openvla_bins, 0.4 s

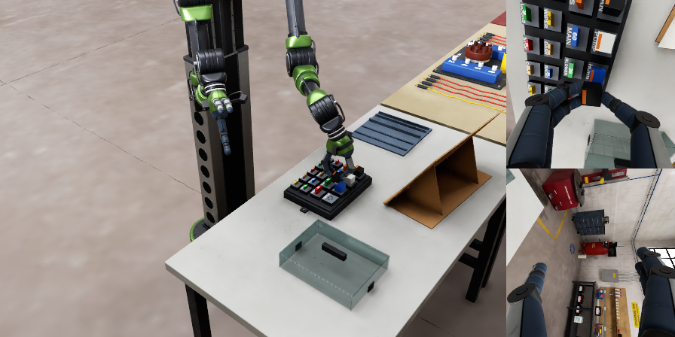R -72 -103 1360, 23 69 -68, 0 -70 -71, 126, tips 0 -75 146, 12 74 147, -12 74 147. L 280 18 1694, 1 79 61, 81 35 -47, 22, tips 0 21 144, 12 -18 146, -12 -18 146. Base. Camera 1966, -4 -81 -58

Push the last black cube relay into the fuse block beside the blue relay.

128 128 128 128 128 128 255 128 128 128 128 128 128 128 128 128 119 154 126 129 138 135 14 128 128 128 128 128 128 128 128 128 128 128 128
